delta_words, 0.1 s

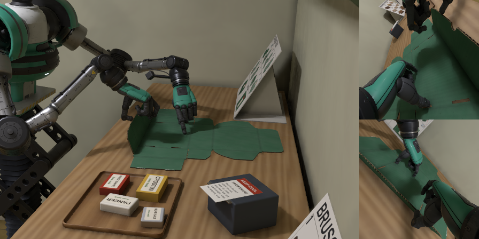R -112 467 1366, 6 100 -1, 99 -6 14, 29, tips 15 17 107, 16 78 108, 6 44 74, -10 40 66, -21 39 60. L 19 519 1478, 11 99 1, -12 1 99, 60, tips 13 4 124, 12 -100 124, 6 -44 73, -10 -41 65, -21 -39 59. Base. Camera 533, 1 32 95, 100 -2 0

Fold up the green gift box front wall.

R right 36 down 1 near 5 tipaway 0 close 2t500501499i500500500m500500500l500500500 L left 1 down 12 away 2 tipleft 1 close 2t502500500i503503501m500500499l500500500 B500500500
